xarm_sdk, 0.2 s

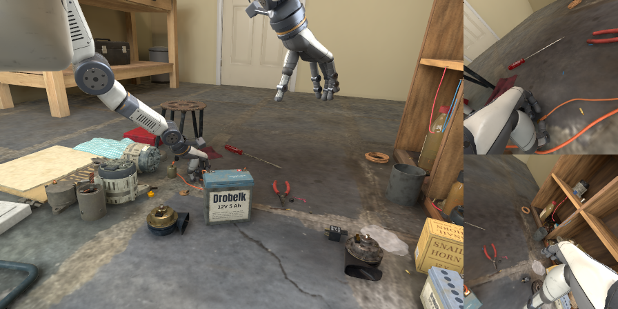R 531 8 343, 0 0 -100, 100 0 0, 96, tips 15 -12 123, 21 106 124, 4 106 125, -13 107 122, -28 104 102. L 417 338 -2, 6 -8 -100, -84 -54 -1, 8, tips 18 -30 106, 18 -63 108, 7 -44 74, -9 -40 66, -21 -39 59. Camera 116 -474 441, 43 83 -37, 89 -44 4
right.set_servo_cartesian([531.3, 7.6, 343.0, -180.0, 0.0, 90.0])
right.set_gripper_position(850)
right.move_thumb(14.9, -12.0, 123.1)
right.move_index(21.1, 105.6, 124.2)
right.move_middle(3.9, 106.3, 125.3)
right.move_ring(-12.6, 106.7, 121.6)
right.move_little(-28.2, 104.3, 102.2)
left.set_servo_cartesian([417.0, 337.7, -2.2, -179.7, -5.7, -57.4])
left.set_gripper_position(74)
left.move_thumb(17.5, -30.2, 106.2)
left.move_index(17.9, -63.5, 107.8)
left.move_middle(6.6, -43.6, 74.4)
left.move_ring(-9.4, -40.1, 65.7)
left.move_little(-21.5, -38.9, 59.4)

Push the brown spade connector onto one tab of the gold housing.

right.set_servo_cartesian([531.4, 7.6, 342.8, -180.0, 0.0, 90.0])
left.set_servo_cartesian([417.0, 336.6, -5.0, -179.7, -5.7, -57.4])
left.set_gripper_position(78)
left.move_thumb(17.2, -29.7, 106.1)
left.move_index(17.7, -63.0, 108.1)
left.move_middle(6.6, -43.6, 74.7)
left.move_ring(-9.4, -40.1, 65.8)
left.move_little(-21.4, -39.0, 59.5)
